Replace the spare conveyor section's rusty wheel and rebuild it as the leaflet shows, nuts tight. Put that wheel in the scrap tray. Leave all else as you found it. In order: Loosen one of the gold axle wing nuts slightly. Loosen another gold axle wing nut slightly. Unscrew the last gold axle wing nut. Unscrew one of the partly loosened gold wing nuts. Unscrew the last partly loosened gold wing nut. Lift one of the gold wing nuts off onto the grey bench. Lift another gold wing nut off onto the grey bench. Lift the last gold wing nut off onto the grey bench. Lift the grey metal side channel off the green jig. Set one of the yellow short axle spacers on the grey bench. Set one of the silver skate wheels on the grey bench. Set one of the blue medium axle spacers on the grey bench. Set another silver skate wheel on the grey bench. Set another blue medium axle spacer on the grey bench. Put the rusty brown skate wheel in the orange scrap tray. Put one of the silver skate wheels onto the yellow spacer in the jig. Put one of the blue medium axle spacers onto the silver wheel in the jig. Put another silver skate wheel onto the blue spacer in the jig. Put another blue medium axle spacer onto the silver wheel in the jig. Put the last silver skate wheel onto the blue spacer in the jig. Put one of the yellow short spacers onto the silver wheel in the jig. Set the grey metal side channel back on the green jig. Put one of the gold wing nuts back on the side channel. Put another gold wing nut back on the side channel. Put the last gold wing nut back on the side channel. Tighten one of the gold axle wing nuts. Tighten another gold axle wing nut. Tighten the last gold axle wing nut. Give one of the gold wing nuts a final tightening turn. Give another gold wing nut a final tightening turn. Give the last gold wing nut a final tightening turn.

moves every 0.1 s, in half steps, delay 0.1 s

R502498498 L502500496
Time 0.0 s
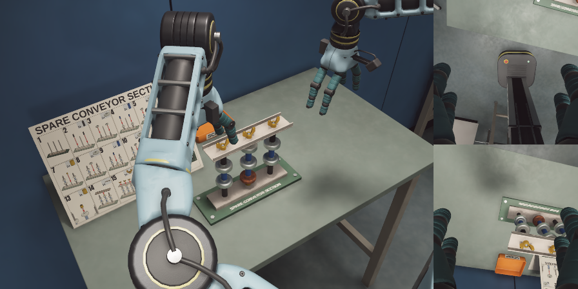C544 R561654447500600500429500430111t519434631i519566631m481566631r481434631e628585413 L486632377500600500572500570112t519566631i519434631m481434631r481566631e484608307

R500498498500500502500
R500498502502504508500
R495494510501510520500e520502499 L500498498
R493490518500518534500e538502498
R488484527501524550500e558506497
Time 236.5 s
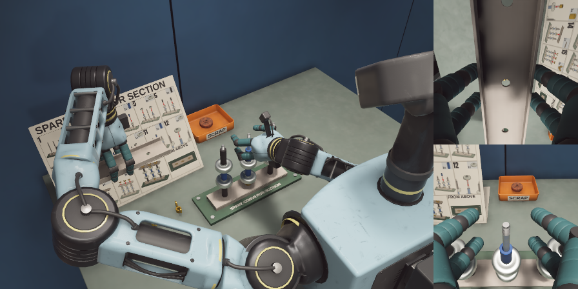C544 R511693451452544576585500553053t519465631i519534631m481534631r481466631e601709421 L434674411500600500446500584049t518533631i519467631m481467631r481533631e447631336

R512406505e453468519
R527430514e479478519
R546454529e513490521
R575476548e551504521
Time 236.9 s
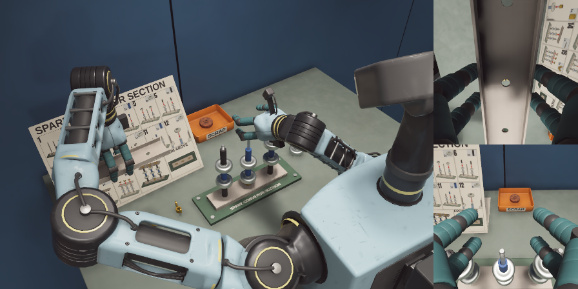C544 R513675453452544576585500553057t519463631i519536631m481537631r481463631e594704425 L434674411500600500446500584049t518533631i519467631m481467631r481533631e447631336

R595490562e577510518
R606496570e593514513
R608502572e600512508
R600516568e602512496
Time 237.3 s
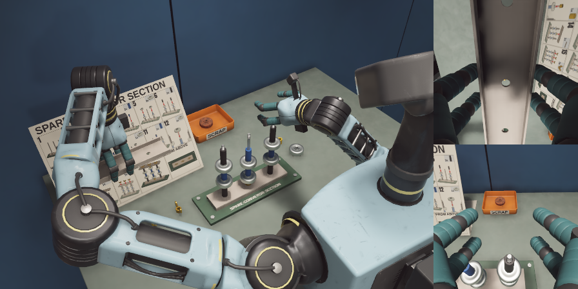C544 R527674462452544576585500553057t519463631i519537631m481537631r481463631e605705428 L434673411500600500446500584049t518533631i519467631m481467631r481533631e447631336

R587534563e603512484
R565560556e600514470
R547584549
R535606546
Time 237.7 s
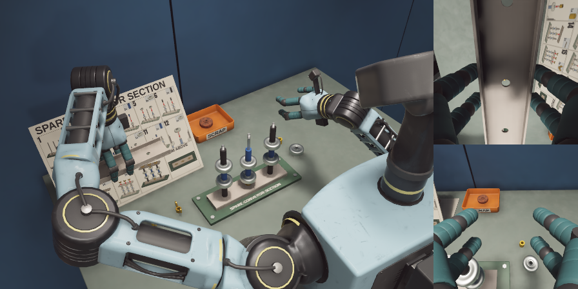C544 R543681475452544576585500553057t519463631i519537631m481537631r481463631e624707426 L434673411500600500446500584049t518533631i519467631m481467631r481533631e447631336

R530616544
R526622542e563506454
R526624542e552502461
R526624542e540500466
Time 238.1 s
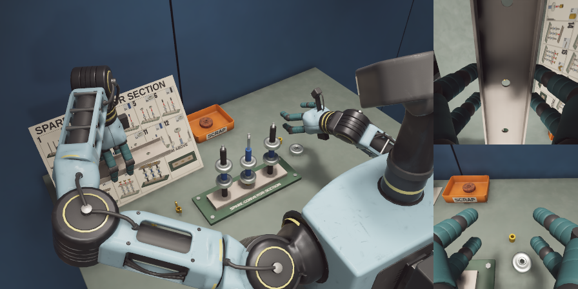C544 R547701483452544576585500553057t519463631i519537631m481537631r481463631e637710417 L434674411500600500446500584049t518533631i519467631m481467631r481533631e447631336

R524620541e528502472
R522604535
R517582525
R511550515
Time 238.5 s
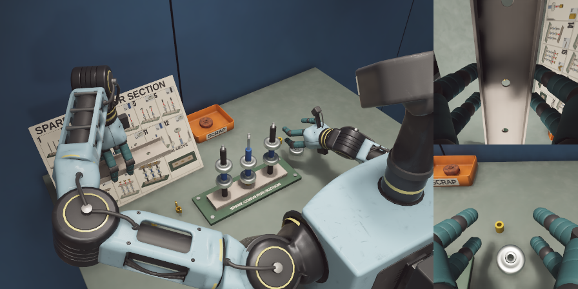C544 R551721490452544576585500553057t519463631i519537631m481537631r481463631e643710412 L434673411500600500446500584049t518533631i519467631m481467631r481533631e447631336

hold
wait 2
Lt501481496i499530490m499531490r499470491
R502502498 Li499530490m499531490r499470491
R502516496 Li499531490m499531490r499470491
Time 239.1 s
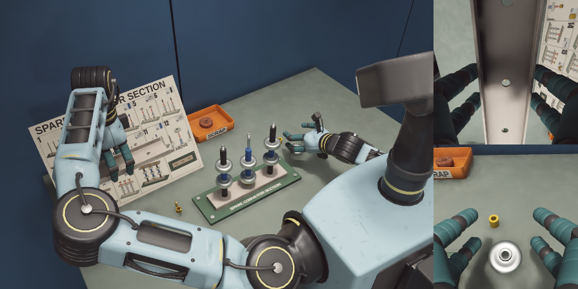C544 R552726492452544576585500553057t519463631i519537631m481537631r481463631e643710410 L434674411500600500446500584050t518533631i519467631m481467631r481533631e447631336

R502534496 Li499531490m499530490r499470491
R502544496 Li499531490m499530490r499470491
R504544496
R504528498
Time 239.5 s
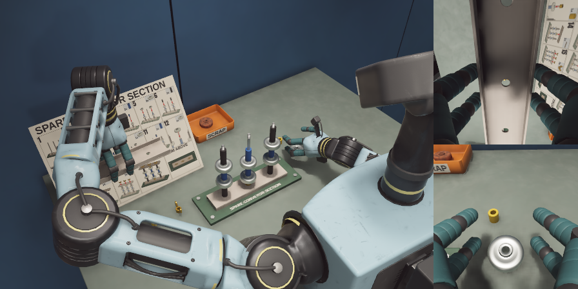C544 R551731491452544576585500553057t519463631i519537631m481537631r481463631e643711408 L434673411500600500446500584049t519533631i519467631m481467631r481533631e447631336

hold
R502502498
R502500498
hold
hold
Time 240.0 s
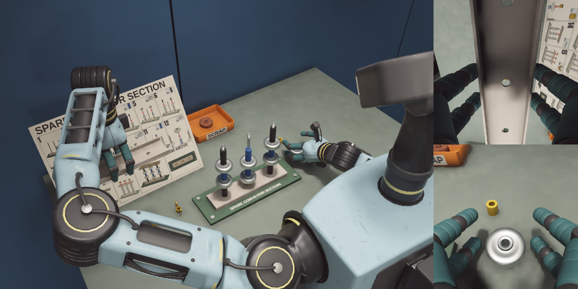C544 R552734491452544576585500553057t519463631i519537631m481537631r481463631e642712407 L434674411500600500446500584049t519533631i519467631m481467631r481533631e447631336

hold
Rt500512500i500488500m500488500r500512500
hold
Rt500505500i500496500m500496500r500504500
Rt500505499i500489498m500489498r500511498
Rt500512496i500478493m500476493r500524493
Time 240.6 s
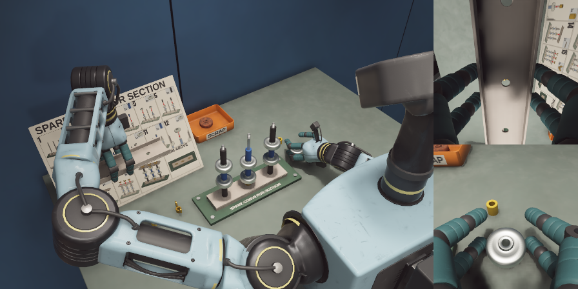C544 R552734491452544576585500553038t519473631i519528631m481530632r481470631e642712407 L434674411500600500446500584049t519533631i519467631m481467631r481533631e447631336

Rt500521492i500467485m500464485r500536485
Rt500516494i500475489m500467487r500533487
Rt500492504i500514505m500496500r500504500
Rt500486506m500495500r500505500
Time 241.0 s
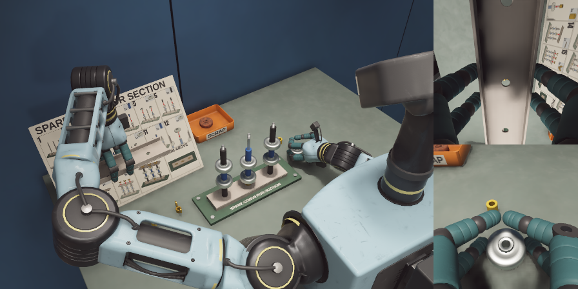C544 R552734491452544576585500553001t519488626i519505623m481528631r481472631e642712407 L434674411500600500446500584049t519533631i519467631m481467631r481533631e447631336

hold
Rm500492499r500508500
Rm500491499r500509499
Rm500490499r500510499
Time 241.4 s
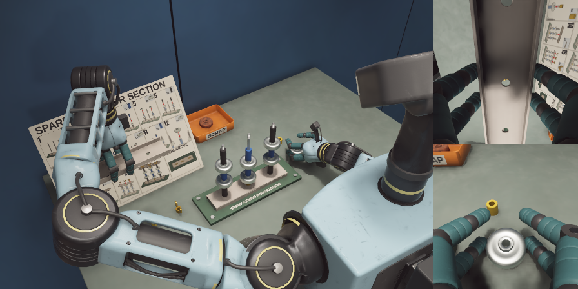C544 R552734491452544576585500553030t519476631i519523631m481530632r481470632e642712407 L434673411500600500446500584049t519533631i519467631m481467631r481533631e447631336

Rm500489498
Rr500511498
Rm500488498r500512498
R502500500m500487497r500513497
Rm500486497r500514497
Rm500485497r500515497
R502500498
Rm500484496r500516496
Rm500483496r500517496
R502496498m500482495r500518495
R502476498e505492514
R500448496m500481495r500519495e509488523
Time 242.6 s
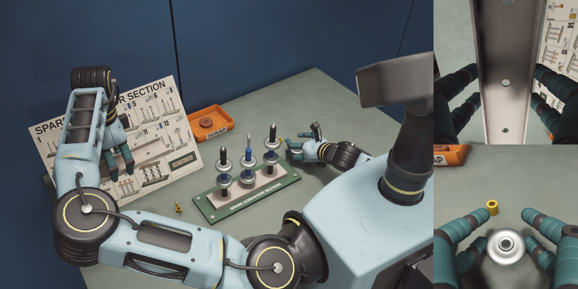C544 R551734491452544576585500553032t519476631i519524631m481529632r481471632e642712407 L434674411500600500446500584049t519533631i519467631m481467631r481533631e447631336

R497412488m500480495r500520495e506486528
R491388475m500479494r500520494e500488530
R486376465r500521494e488492533
R482372461m500478494e476494537
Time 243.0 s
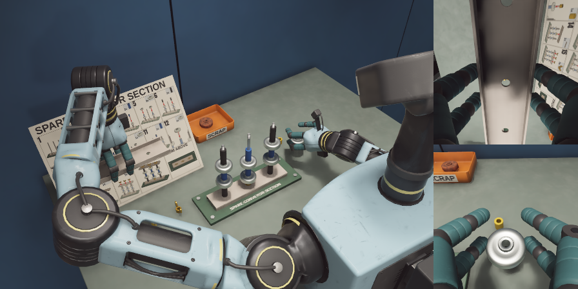C544 R550719489452544576585500553032t519476631i519524631m481529632r481472632e643710411 L435674411500600500446500584049t519533631i519467631m481467631r481533631e447631336

R480372459m500477493r500522493e464496540
R480370457r500523493e451494545
R480372457m500476493
R480372457m500475492r500524492
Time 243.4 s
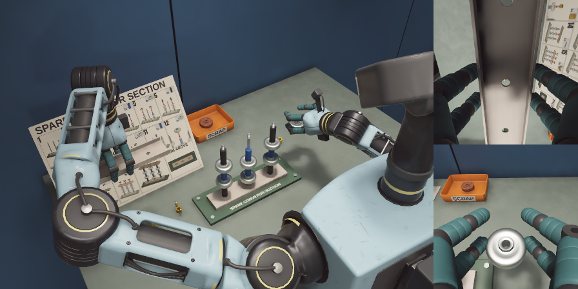C544 R547700483453544576585500553032t519476631i519524631m481529632r481472632e638709417 L434673411500600500446500584049t519533631i519467631m481467631r481533631e447631336

R478378457
R475390454m500474491r500525492e409476557
R459416448m500473491e407476547
R439444442r500526491e404478533
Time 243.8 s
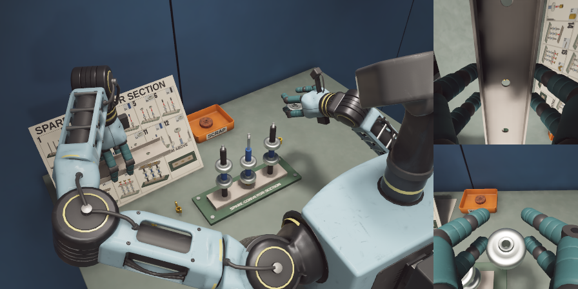C544 R542677474453544576585500553032t519476631i519524631m481528632r481472632e625707426 L434674411500600500446500584049t519533631i519467631m481467631r481533631e447631336

R420476435m500472490r500527491e405486513
R406500430e408490499
R398514426m500471490r500528490e411494487
R398518426m500470489e413492481
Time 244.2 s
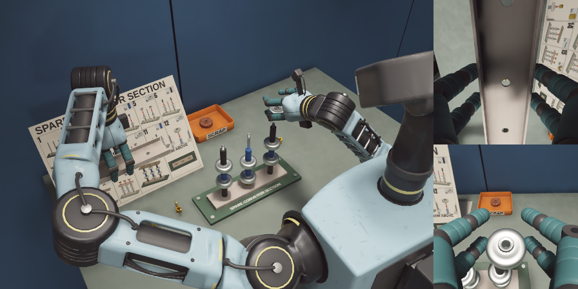C544 R527673463453544577585500552032t519476631i519524631m481528632r481472632e608704430 L434674411500600500446500584049t519533631i519467631m481467631r481533631e447631336

R412516435r500529489
R433512448m500469488
R462508470500498500500r500530489
Rm500468488
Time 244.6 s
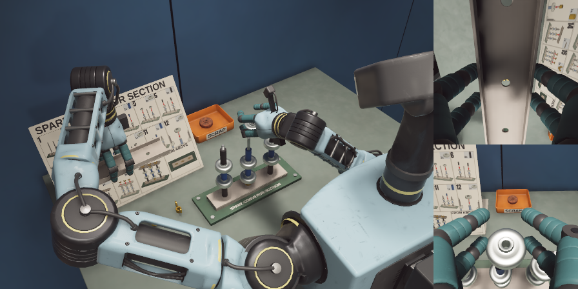C544 R512676452453544577585500552032t519476631i519524631m481528632r481472632e594703426 L434674411500600500446500584049t519533631i519467631m481467631r481533631e447631336

R500500496r500531488
Rm500467487
Rr500532488
Rm500466486r500533487
R502502500
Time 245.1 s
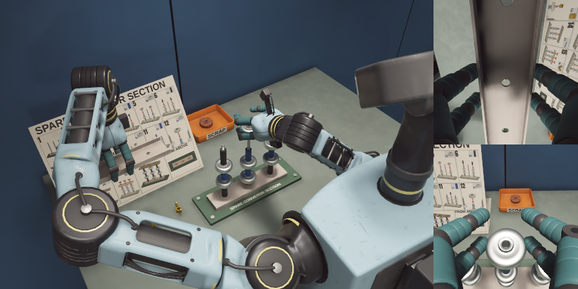C544 R511676452453544576585499553032t519476631i519524631m481528632r481472632e592703426 L434673411500600500446500584049t519533631i519467631m481467631r481533631e447631336

R502506502m500465485r500534486
R502508502
R504508500m500464485r500535486
R504508498r500535485
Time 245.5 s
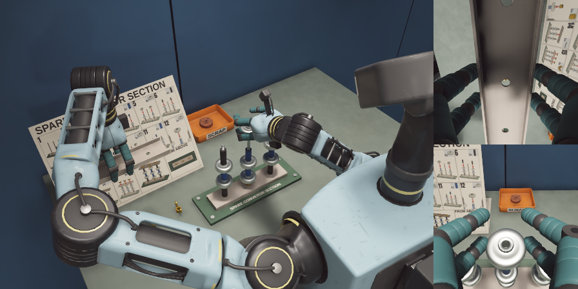C544 R510677452453544576585500553032t519476631i519524631m481528631r481472632e593703425 L434674411500600500446500584049t519533631i519467631m481467631r481533631e447631336

R504510498m500463484r500536485
R504512498
R504512498m500462483r500537484
R504510498
